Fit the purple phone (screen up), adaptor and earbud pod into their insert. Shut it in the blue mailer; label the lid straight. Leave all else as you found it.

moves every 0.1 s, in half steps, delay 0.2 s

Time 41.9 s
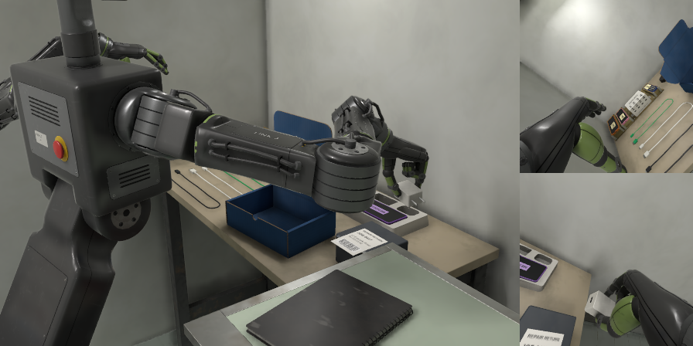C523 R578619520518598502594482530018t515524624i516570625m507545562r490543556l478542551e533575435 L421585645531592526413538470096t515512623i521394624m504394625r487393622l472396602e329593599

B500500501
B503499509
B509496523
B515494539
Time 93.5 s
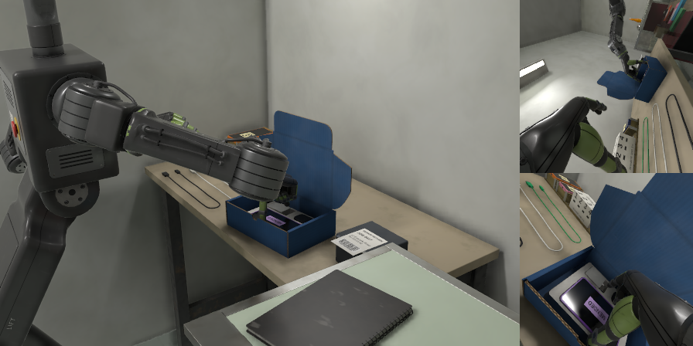C523 R509654569502600502559497580063t515494624i515600626m507543575r490540566l478539560e501588473 L446633643580559515446558562096t515512623i523395624m506394625r489459584l478459586e333629615

Lr501500498l501500497
Re496510498 Lr500500498l500500498
Re488530493 Lr500500498l501500498
Re482542491 Lr500500498l500500498
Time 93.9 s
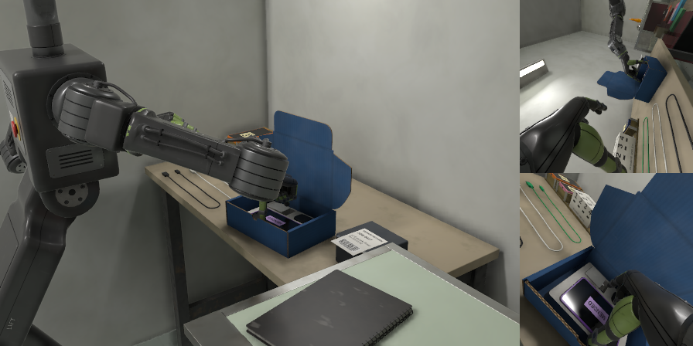C523 R509654569502600502559497580063t515494624i515600626m507543575r490540566l478539560e501588473 L446633643580559515446558562096t515512623i524395624m506394625r490460570l479462563e333629615

Re480546492 Lr500500498l500500499
Re479546494
Re478546495 Ll500499499
Re475546498
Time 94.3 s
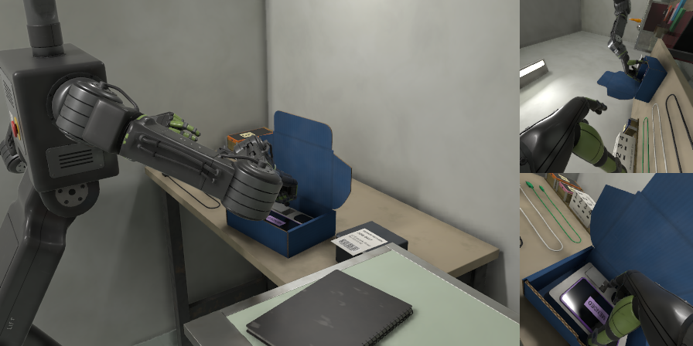C523 R509654569501600502559497580063t515494624i515600626m507543575r490540566l478539560e497596472 L446633643580559515446558562096t515512623i524395624m506394625r490460567l479462560e333629615

R499500497e475544498
Re485526500
hold
hold
